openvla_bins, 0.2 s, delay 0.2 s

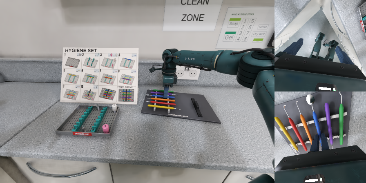R 155 19 613, 0 88 47, 20 -46 87, 9. L -321 115 153, 0 88 47, 80 -28 53, 110. Base. Head -19 28. Camera 1218, 0 -88 -47

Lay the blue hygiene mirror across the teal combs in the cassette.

122 123 105 128 122 125 0 128 128 128 128 128 128 255 128 128 128 128 128
